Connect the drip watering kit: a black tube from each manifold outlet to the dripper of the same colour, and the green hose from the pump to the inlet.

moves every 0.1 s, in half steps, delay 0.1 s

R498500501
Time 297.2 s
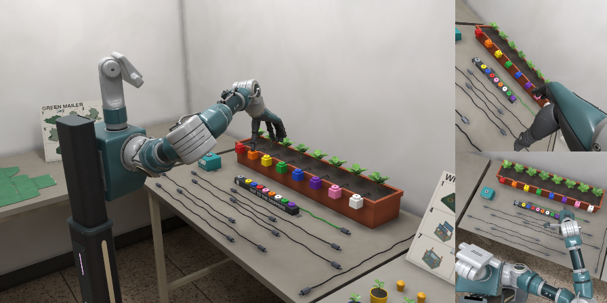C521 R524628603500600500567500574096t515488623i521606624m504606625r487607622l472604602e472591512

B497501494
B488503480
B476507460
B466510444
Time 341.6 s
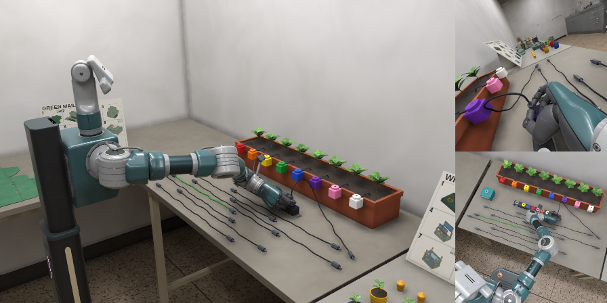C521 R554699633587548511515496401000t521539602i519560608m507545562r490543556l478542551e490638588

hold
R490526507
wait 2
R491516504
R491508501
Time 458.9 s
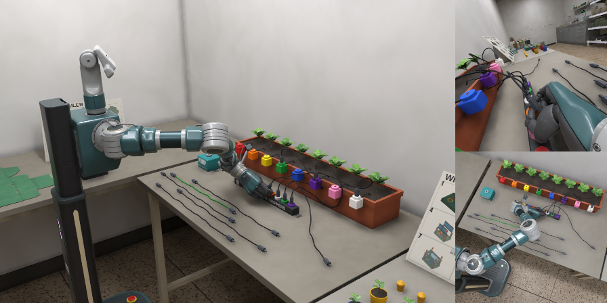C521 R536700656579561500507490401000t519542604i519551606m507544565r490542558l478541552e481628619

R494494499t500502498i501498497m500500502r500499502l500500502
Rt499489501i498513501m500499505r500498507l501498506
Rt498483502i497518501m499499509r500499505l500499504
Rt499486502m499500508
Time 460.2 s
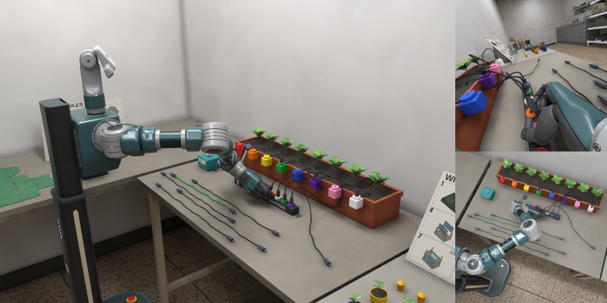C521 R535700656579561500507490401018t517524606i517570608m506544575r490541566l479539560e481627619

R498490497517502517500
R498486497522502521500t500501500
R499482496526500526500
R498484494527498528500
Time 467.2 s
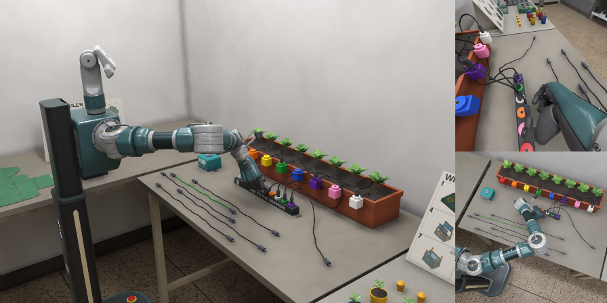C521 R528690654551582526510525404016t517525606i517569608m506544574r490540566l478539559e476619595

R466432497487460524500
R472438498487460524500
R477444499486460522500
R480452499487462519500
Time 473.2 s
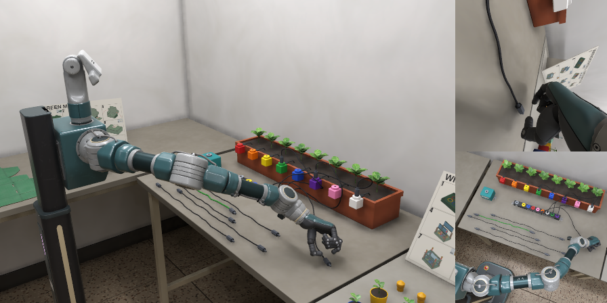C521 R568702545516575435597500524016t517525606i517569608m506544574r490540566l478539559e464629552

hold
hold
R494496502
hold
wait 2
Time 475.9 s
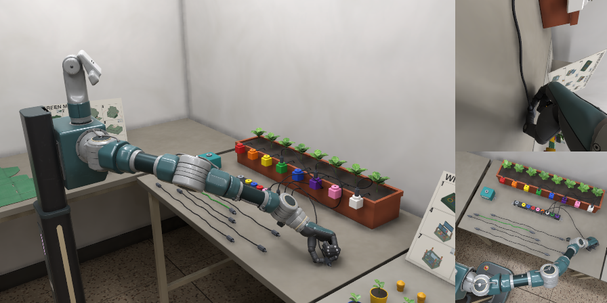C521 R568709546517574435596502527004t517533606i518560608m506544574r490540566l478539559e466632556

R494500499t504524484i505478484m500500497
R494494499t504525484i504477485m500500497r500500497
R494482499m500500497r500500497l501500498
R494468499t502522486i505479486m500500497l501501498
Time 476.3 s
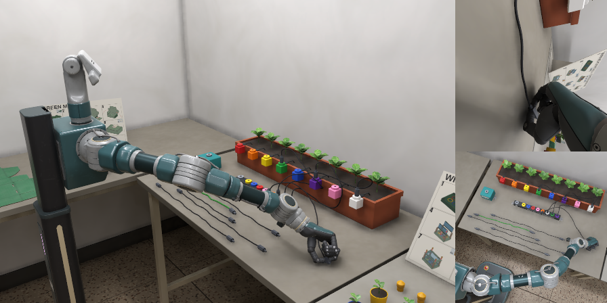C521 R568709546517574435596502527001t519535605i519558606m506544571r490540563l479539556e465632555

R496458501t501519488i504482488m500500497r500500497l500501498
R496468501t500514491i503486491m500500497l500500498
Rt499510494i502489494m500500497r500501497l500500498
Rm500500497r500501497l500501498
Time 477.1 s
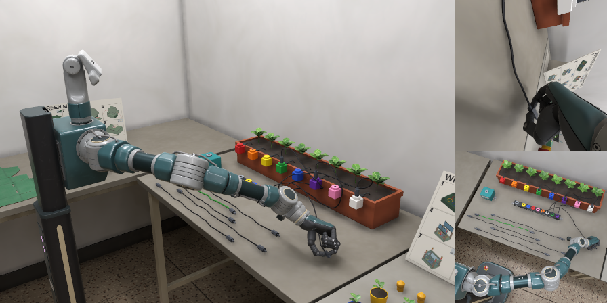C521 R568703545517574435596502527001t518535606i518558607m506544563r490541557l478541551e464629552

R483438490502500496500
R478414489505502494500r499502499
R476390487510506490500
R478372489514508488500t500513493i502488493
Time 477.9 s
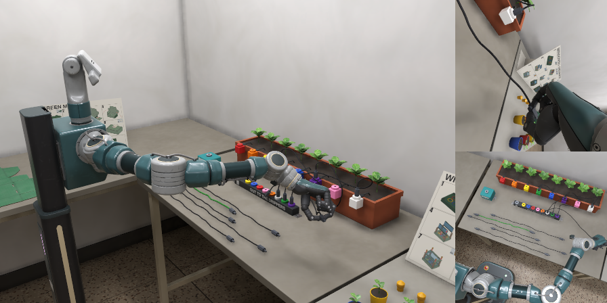C521 R562667543522579443597488521002t518535606i518558607m506545563r490543555l478542551e451624535

R500358510514506485500t502522486i505480486
R505360514514506485500t501518489i503483489m500501498r500501499l500500499
R508360519513506484500t501514492i503487492l500501499e516460523
R511360522513506484500t500511494i502489494l500500499
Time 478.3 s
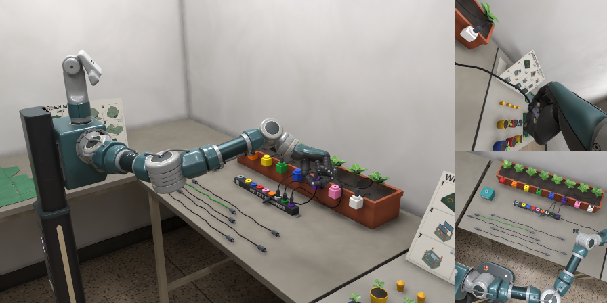C521 R563639544528582450596476514001t518535606i519558607m506545563r490543555l478542551e451620535

R513360525512506482500
R515364528513506484500m500499501l501499501
R519364533510504483500
R521366537510504483500
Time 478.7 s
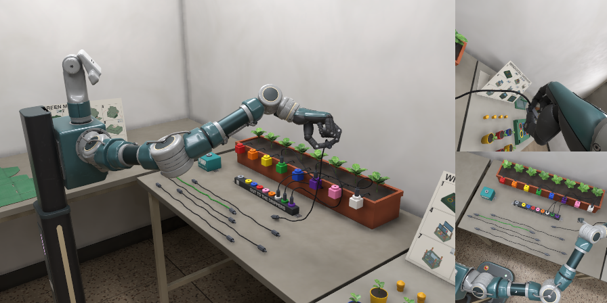C521 R567611549535582456593464508002t518535606i518558607m506546561r490544555l478542550e455610542

R522376541510504483500t501512493i503488493r500499501
R524394544508504484500
R523418543508502487500t502515491i501486491
R519440538505502489500t503517490i495486491
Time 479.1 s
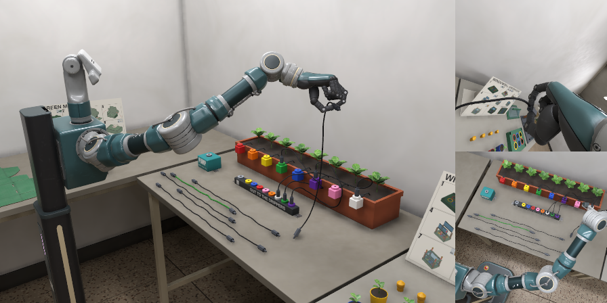C521 R573587557543581460589454503001t516535605i526556607m506545562r490543556l478542551e460598557

R507474534505504494500t504517491
R491514536509506499500t504512494i501488493r500501499l500501499
R476550546517510503500t503510495i501489494
R465572559523514506500i498489493e497526468
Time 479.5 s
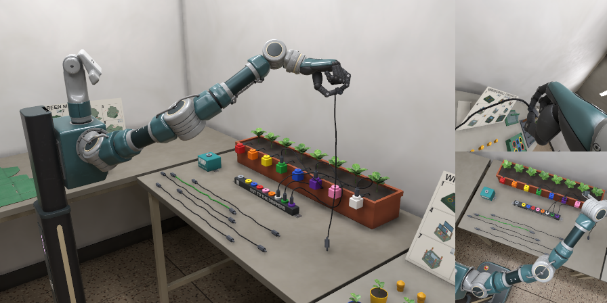C521 R575580565545581463587450498001t517535605i522558608m506545562r490543556l478542551e462594565

R457584574528518502500t504513493i495488492l500500501
R451590586533520499500t504516491i500485490r500500501
R447594591535522495500t503519488i504483488
R446592597533522491500t503521486i505481486
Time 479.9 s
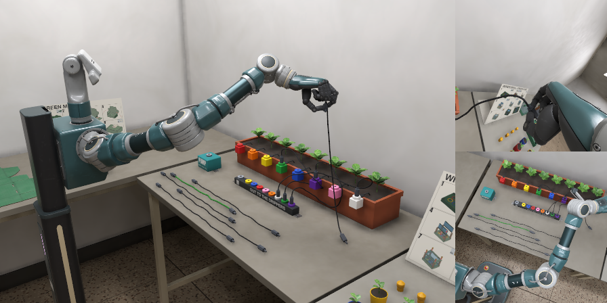C521 R568597579542587474586453479001t519535606i518558607m506545562r490544555l478542550e461600558

R445590600532522487500t503523484i504479484
R442586602530522484500t503524484i505478484
R442586602529524479500
R440586603529524479500
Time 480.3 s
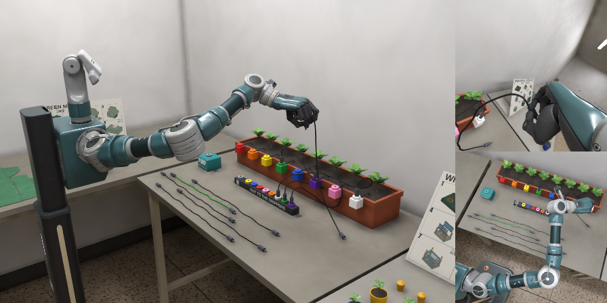C521 R559615600547587487576452456001t520535605i519558607m506545562r490544556l478542551e463607556

R440588603529522479500
R440588603529522482500
R439588601532522483500e528516571
R439586601535524483500e524500583
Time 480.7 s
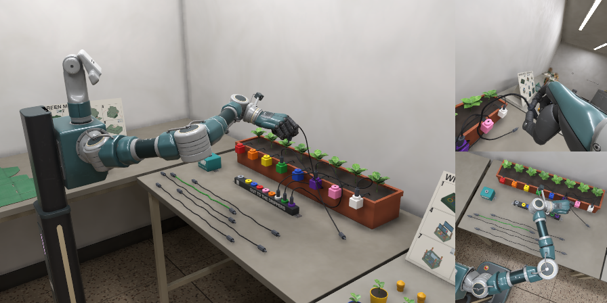C521 R548633620558581494560452436001t520535605i519558607m506545562r490544556l478542551e468612565

R440588599536524482500e519486597
R443594596538526481500e516488609
R452602588539528480500e512504614
R460612579544530479500e511538612
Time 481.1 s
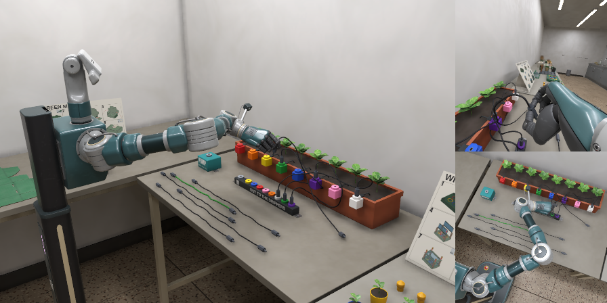C521 R537651641569572502542463417001t520535605i519558607m506545562r490544556l478542551e473610584

R473618566543530477500t501522486i505479485e506562603
R482622551538530474500t500520488i504481487r500500499e500574600
R494612536530528474500t500516491i504484490l501500499e493576588
R502598523522522479500t499512494i502488493
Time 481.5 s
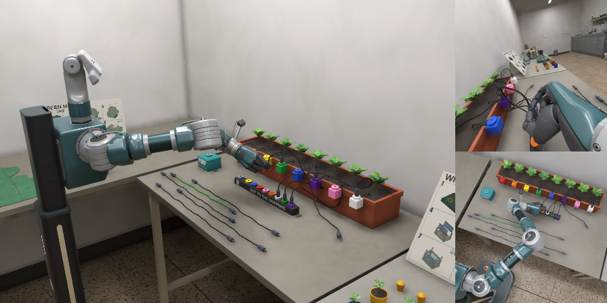C521 R533674655581558505518482403001t520535605i518558607m506545562r490544556l478542551e474620605

R506574513514514488500t500513493i503487492
R506552505t500512494i503488493
R504530502t500515492i503486491l500500501
R500512500t500511494i502489494
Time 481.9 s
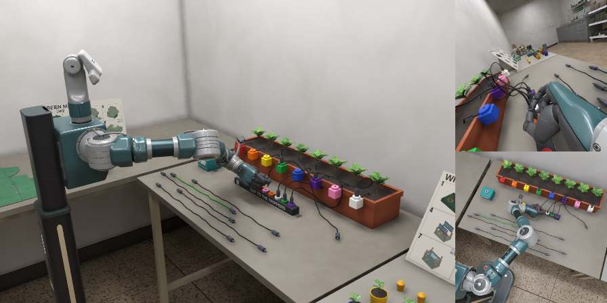C521 R534690658587549501506491401001t519535606i519558607m506545562r490544555l478542550e472632615

hold
hold
hold
R502502496507500500500
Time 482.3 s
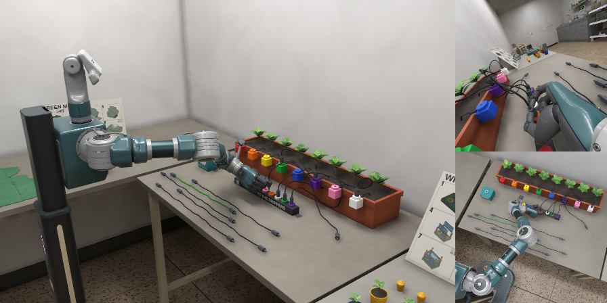C521 R535692658587549501506491401001t518535606i521558607m506545562r490544555l478542551e472634616

R508504490514500500500
R510506486517500500500
R508506487513498501500
R506508491507498500500
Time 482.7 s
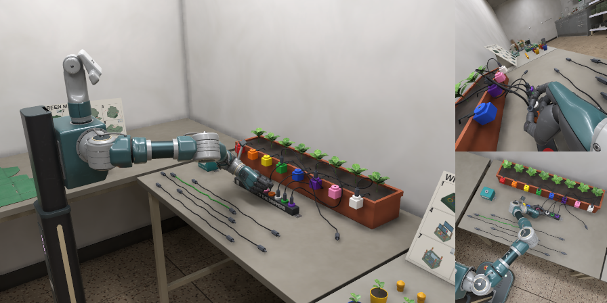C521 R536693657587549505506499400001t518535606i521558607m506545562r490544555l478542551e473634613

R504510495
R500512500
R497510502
R495510503t503511495
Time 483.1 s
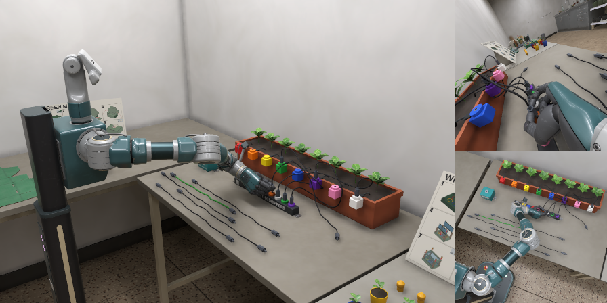C521 R537695656587549507507502400001t518535606i521558607m506545562r490544555l478542551e473634611

R497510502t503513493i500487491
R497510502t503516491i500484489
R495508503501500502500t503519489i502482487
Rt503520488i504480486
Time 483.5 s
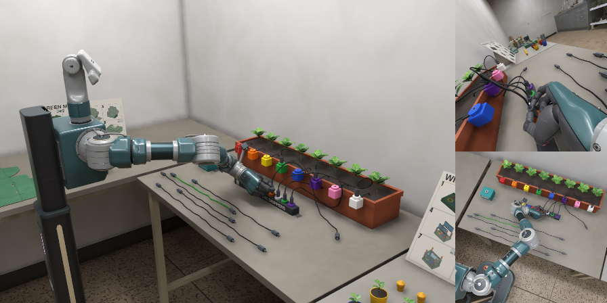C521 R538696655587548507507502400001t519535605i519559607m506545562r490544555l478542551e473635611

R495506506t503522486i505478483
Rt503523485i505477482
R494510509
R494516512t503523486
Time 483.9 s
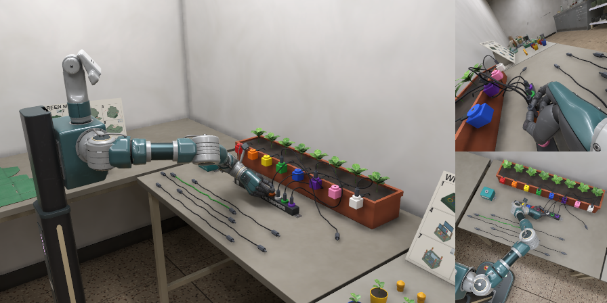C521 R538696655587549507506502400001t519536605i519559607m506545562r490544555l478542551e473635611

R492524516
R493526517
R493530517t500521486
R493534517
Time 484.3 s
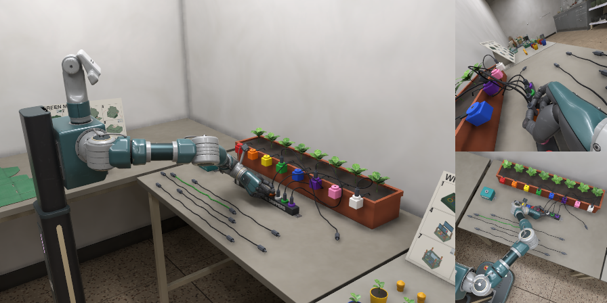C521 R538698656588548506506502400000t522539604i519561608m506545562r490544555l478542551e473637613

R492534516
hold
R491524511
hold
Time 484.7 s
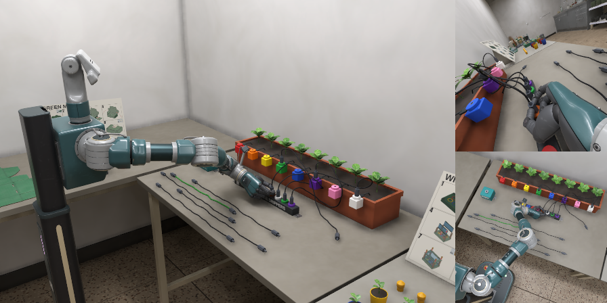C521 R538699657588548506506502400000t521540602i519562607m506545562r490544555l478542551e472638615

hold
R490516507
R491508504
R492498499
R492492499
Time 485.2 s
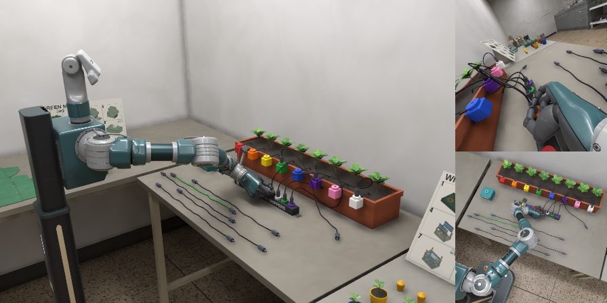C521 R538699657587548507507502400000t521540602i519562607m506545562r490544555l478542551e472638614

R492492499
hold
hold
Rt501515491i504479487
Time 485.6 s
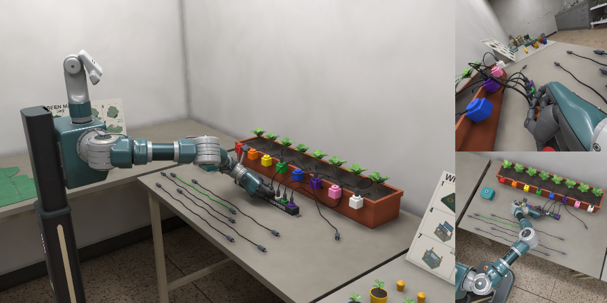C521 R538699657587549507507502400000t519540603i518561608m506545562r490544555l478542551e473637613

R493496500t500505497i501492496
Rt500500499i500501500
Rt500499500
Rt500499500i500502500
R496496501t500498501i500502499
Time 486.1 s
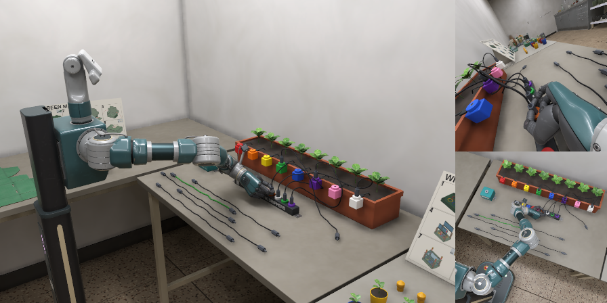C521 R537698656587549507507503400002t519537604i518563609m506545562r490544555l478542551e473636612

R487486499t500494500i500505499m500499502r500499501l500499501
R477472499500498503500t499490500i499508498m500499506r500496503l501498505
R466454497497494507500t498490501i499505499m500500507r500499505l500499503
R461442496498490514500t498494502i499501500m500501507r500497505l501498505
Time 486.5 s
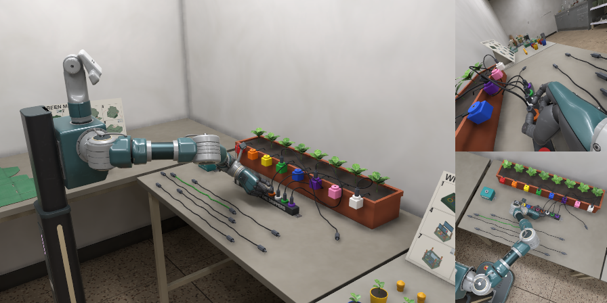C521 R535695656586550508508502400012t518529604i517570607m506544566r490541557l478541553e473635611

R457430494496484522500t499497502m500500506r500499506l500500503
R458422496494478529500m500499505
R463424496491474533500r500501503l500500502
R469432497490472534500r500500502
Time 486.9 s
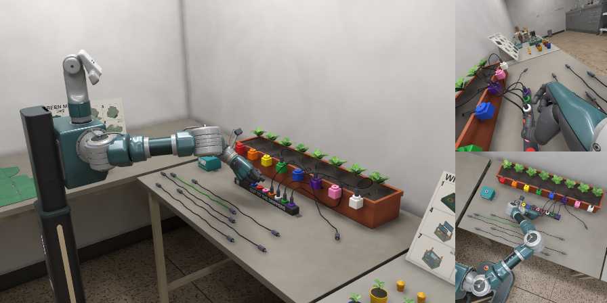C521 R526682656575564516520502402016t517525606i517569608m506544573r490540564l478540557e475624601

R476440497489474532500r500500502
R480446499487476531500l501500501
R484456499490480527500l501499501
R487466499491482521500
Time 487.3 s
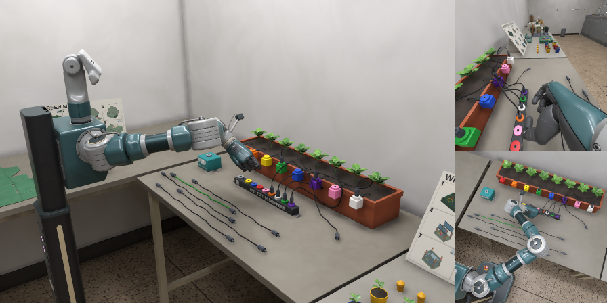C521 R521671656555580523537501407016t517525606i517569608m506543574r490540566l479540559e474614592

R492476499493488515500
R493482500494492509500
R496492501496496505500
hold
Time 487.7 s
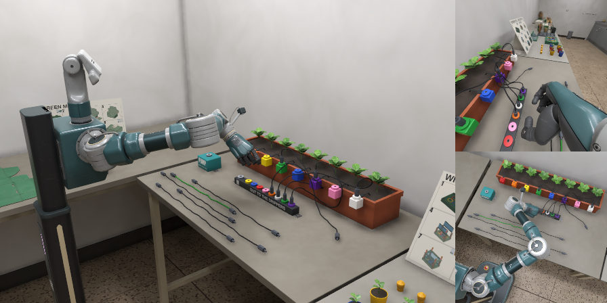C521 R519666655545586523544501410016t517525606i517569608m506543574r490540566l479539559e473610589

hold
R497498500
hold
B503498500
B513493500
B526486500
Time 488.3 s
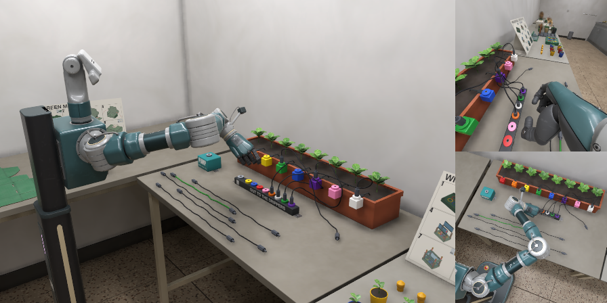C521 R519666655545587523544501410016t517525606i517569608m506543574r490540566l479539559e473610589

B537481500
B541478500
B538480499
B529485499
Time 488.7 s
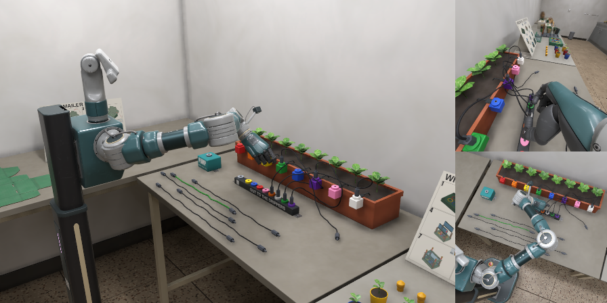C521 R537667657544587523544501410016t517525606i517569608m506543574r490540566l479539559e487610590

B514493499
hold
hold
hold
